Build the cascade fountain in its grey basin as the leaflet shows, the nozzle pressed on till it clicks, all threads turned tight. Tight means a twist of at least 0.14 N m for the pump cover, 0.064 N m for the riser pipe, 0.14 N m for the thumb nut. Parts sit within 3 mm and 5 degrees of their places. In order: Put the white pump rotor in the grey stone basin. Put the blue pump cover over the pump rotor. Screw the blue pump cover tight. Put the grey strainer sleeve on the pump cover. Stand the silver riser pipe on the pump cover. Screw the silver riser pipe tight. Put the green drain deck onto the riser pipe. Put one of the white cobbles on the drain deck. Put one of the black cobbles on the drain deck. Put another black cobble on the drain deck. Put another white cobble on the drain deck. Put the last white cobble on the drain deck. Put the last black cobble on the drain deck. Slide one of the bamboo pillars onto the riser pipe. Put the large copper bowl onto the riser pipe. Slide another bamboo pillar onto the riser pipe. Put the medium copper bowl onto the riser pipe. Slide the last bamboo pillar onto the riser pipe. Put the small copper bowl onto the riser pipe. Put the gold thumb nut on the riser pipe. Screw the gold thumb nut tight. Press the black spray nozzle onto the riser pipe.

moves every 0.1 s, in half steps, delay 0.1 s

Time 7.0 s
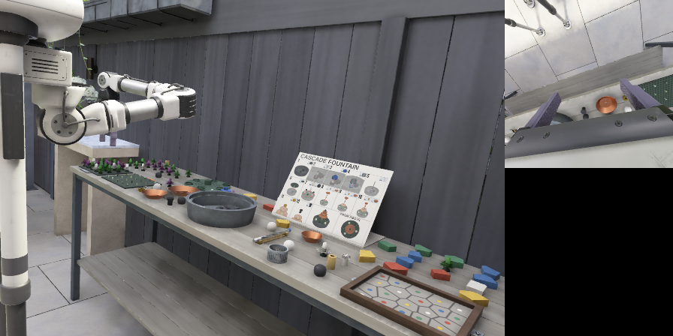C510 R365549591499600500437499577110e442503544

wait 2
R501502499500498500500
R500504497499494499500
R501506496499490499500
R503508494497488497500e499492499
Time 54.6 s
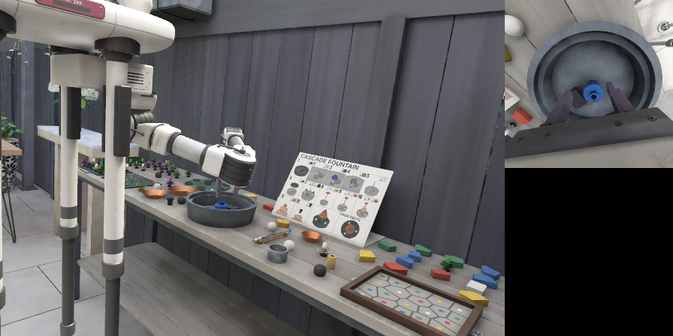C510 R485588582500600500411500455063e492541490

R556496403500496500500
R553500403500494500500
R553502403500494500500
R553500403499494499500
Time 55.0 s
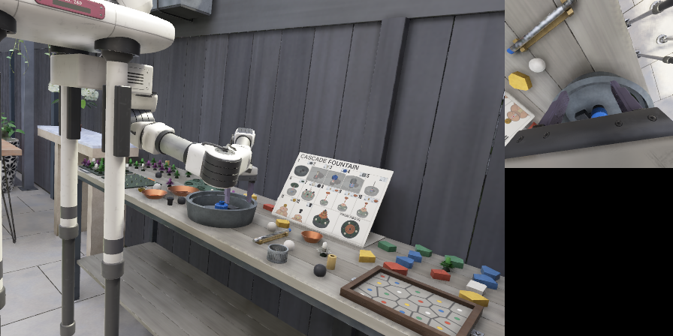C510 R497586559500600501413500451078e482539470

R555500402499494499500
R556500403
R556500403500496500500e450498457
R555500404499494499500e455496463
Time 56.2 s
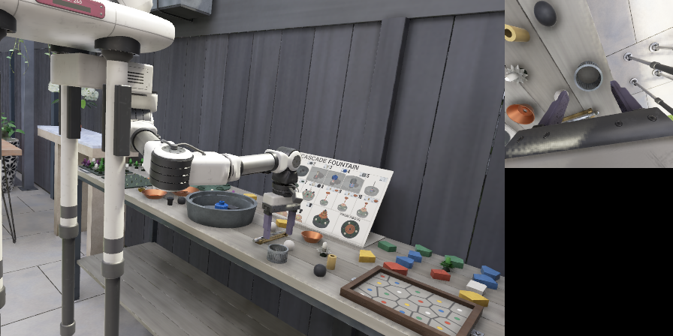C510 R528594503500600500419500442078e457538447

hold
hold
hold
hold
R501512499
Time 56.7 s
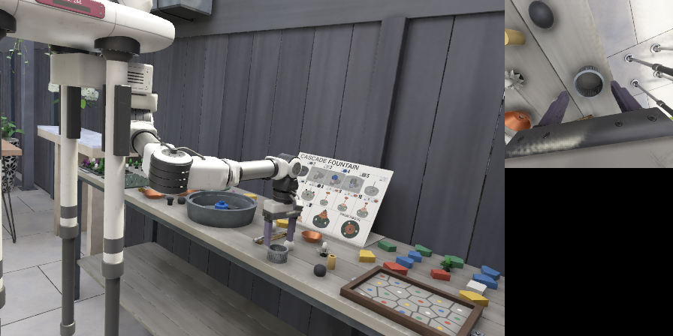C510 R529598502500600500419500442078e456540447

R501526496
R501532496
R501528499
R500516500
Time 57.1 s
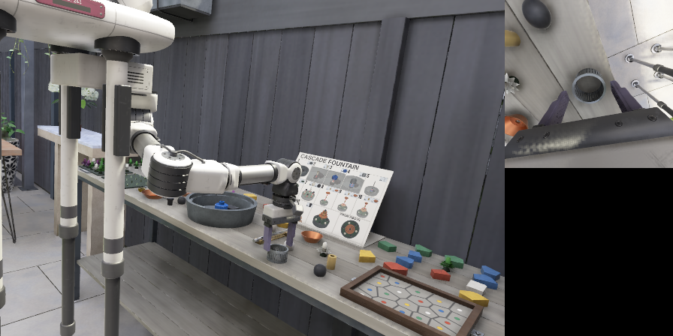C510 R529601502500600500419500442078e456542448

hold
hold
R500500500500500500497
hold
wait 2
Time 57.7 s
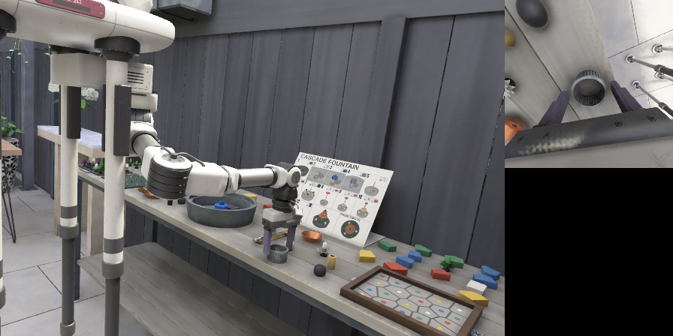C510 R529604502500600500419500442078e456543448

R500500500500500500497
hold
R500500500500500500497
hold
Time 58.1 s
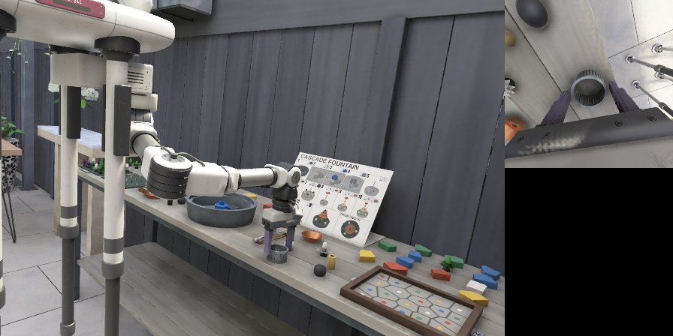C510 R529604502500600500419500442072e456543448

R500500500500500500497
hold
R500500500500500500497
hold
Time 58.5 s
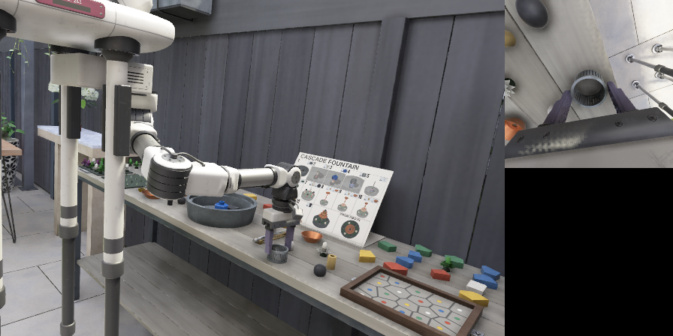C510 R529604502500600500419500442066e456543448

R500500500500500500497
hold
R500500500500500500497
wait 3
R499476501500500500497
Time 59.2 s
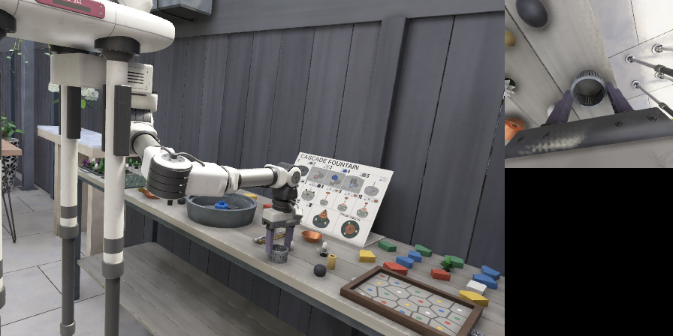C510 R529604502500600500419500442060e456543448

R497450506
R490422515500498500500e510468499
R483412531e511468500
R468422556500496500500
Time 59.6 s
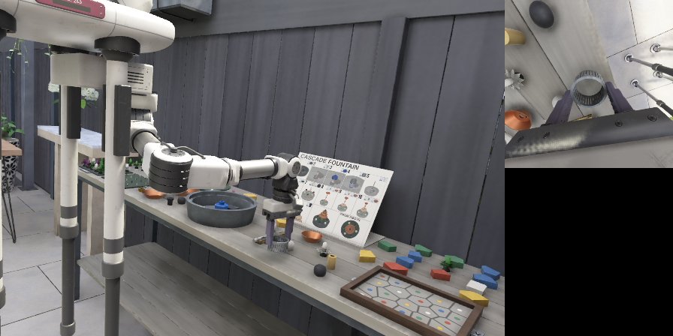C510 R528595503500600500419500442060e457539447

R457444579
R449468591500496503500
R447484597
R444494597501496501500
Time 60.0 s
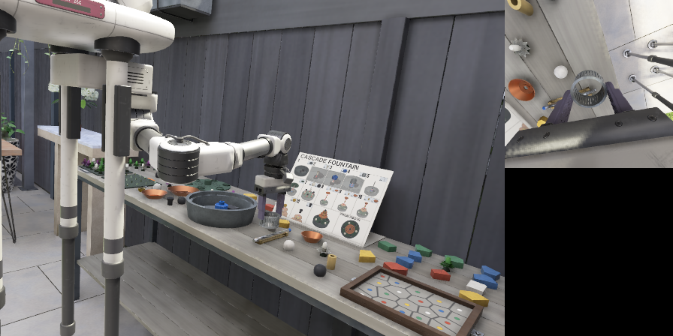C510 R521583515501600500420500440060e461534450

R444500597
R445502598500496500500e548510540
R444502600
R444502600501496501500
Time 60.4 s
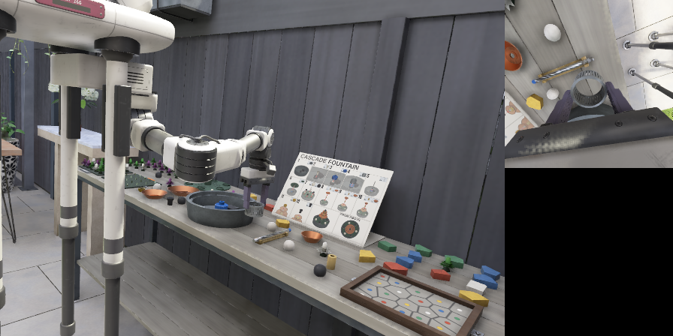C510 R509581538500600500422500438060e471534457

R444502597501496501500
R444502597
R445502598500496500500
R445502598e556506591
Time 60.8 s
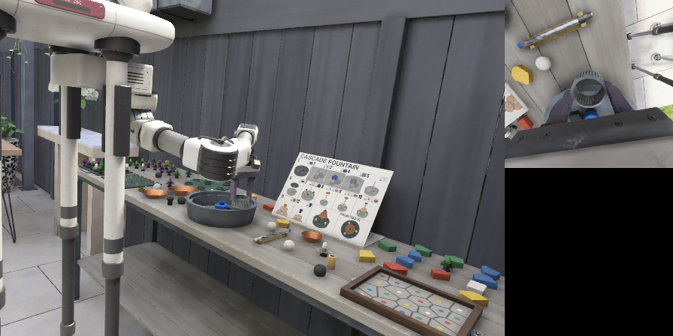C510 R497582559500600500423500436060e483534470

R445502598501496501500e550512594
R447506594
R452510586500498500500
R464520563500498500500
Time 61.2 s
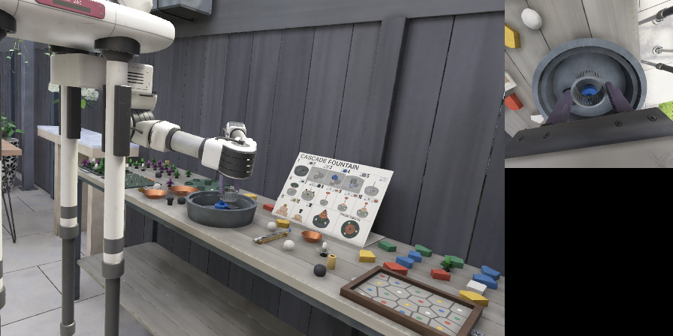C510 R485583579500600500425500434060e493536490

R478526538
R490518515
hold
hold
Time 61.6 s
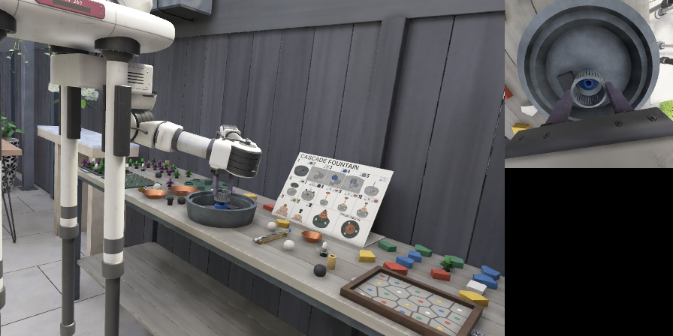C510 R480586589500600500425500434060e497537500

hold
hold
R501512501
R501522501
R500528500
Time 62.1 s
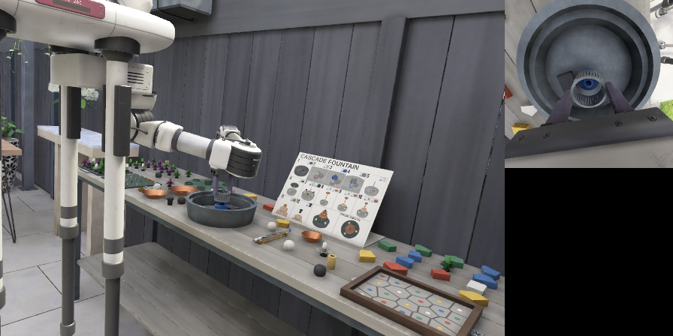C510 R480587589500600500425500434060e497538500

R500526500
R500530500
R500532500
R500534500
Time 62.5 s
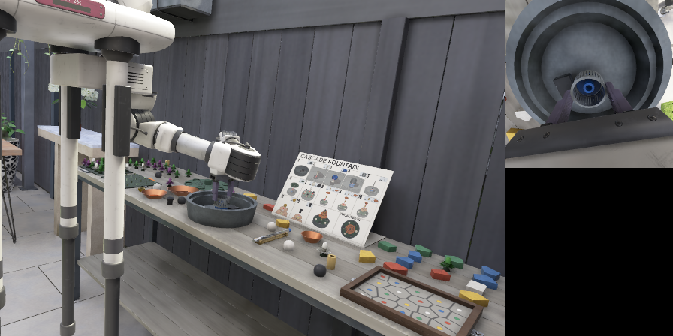C510 R480593589500600500425500433060e496540500

R500530500
R500526500
R500520500
hold
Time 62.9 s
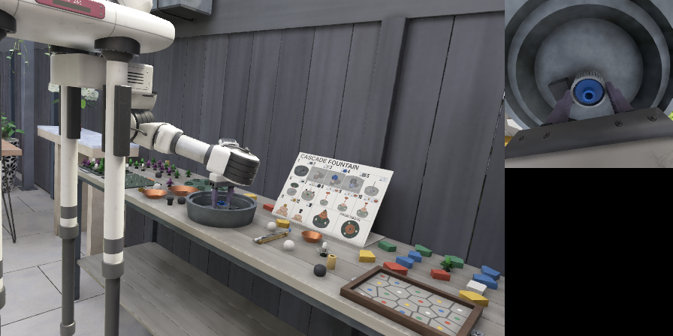C510 R480599589500600500425500434060e495543500

R500504500
hold
hold
R500502500500500500514
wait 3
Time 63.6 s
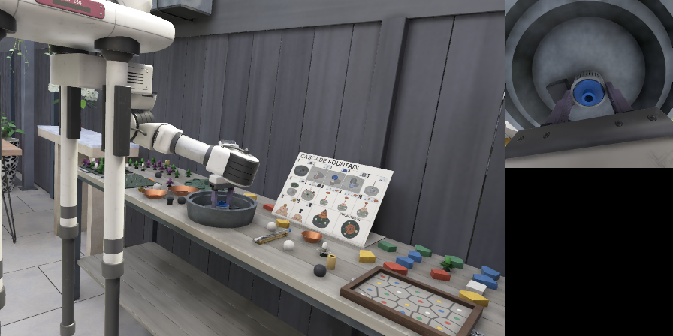C510 R480601589500600500425500434060e495544499

hold
hold
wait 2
R500476500500498500500
R501452499500494500500
